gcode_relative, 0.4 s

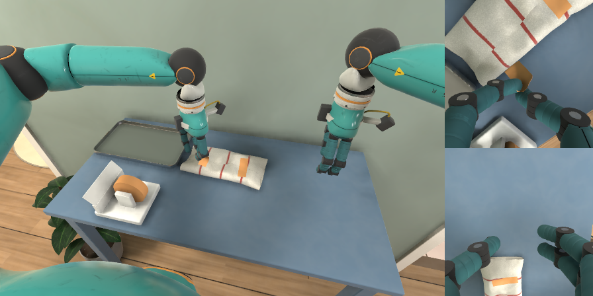R 494 -245 158, -3 0 -100, -100 2 3, 41, tips 0 -30 145, 12 29 146, -12 29 147. L 485 58 107, 0 -1 -100, -72 -70 1, 9, tips 0 5 144, 12 -5 144, -12 -37 147. Base. Camera 87 -108 539, 70 17 -69, 24 -97 0

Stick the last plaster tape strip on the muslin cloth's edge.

T1 G91 G1 X0.0 Y0.0 Z0.0 A0.0 B0.0 C0.0 S41.4
T2 G91 G1 X15.0 Y4.4 Z-24.8 A0.0 B0.0 C0.0 S7.0
